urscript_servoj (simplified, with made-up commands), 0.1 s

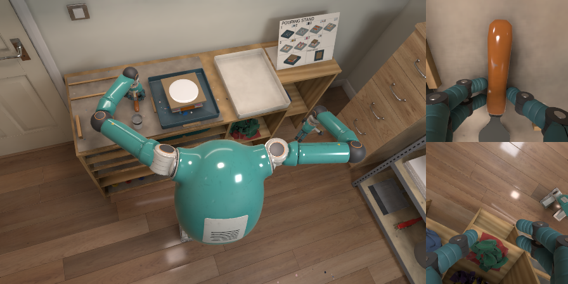R joints 120 126 -124 116 93 -65 -125, 303 -528 39, 1 1 -100, -71 70 0, 48, tips 0 -33 145, 12 32 146, -12 32 146. L joints 77 74 -57 84 -96 79 123, 572 379 39, 12 0 -99, -8 100 -1, 23, tips 0 20 146, 12 -20 147, -12 -20 147. Torso joints 425. Base. Camera -438 237 1476, 44 -16 -88, -11 -99 13
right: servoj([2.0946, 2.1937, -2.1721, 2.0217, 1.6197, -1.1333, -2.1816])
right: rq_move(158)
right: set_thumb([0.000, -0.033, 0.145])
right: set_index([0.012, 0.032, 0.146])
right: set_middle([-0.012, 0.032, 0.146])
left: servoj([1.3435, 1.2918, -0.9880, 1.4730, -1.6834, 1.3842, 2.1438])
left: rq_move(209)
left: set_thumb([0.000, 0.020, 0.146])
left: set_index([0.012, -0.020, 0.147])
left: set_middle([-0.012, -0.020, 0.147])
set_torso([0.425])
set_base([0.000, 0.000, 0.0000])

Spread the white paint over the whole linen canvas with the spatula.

left: rq_move(244)
left: set_thumb([0.000, -0.003, 0.135])
left: set_index([0.012, -0.003, 0.140])
left: set_middle([-0.012, -0.002, 0.140])
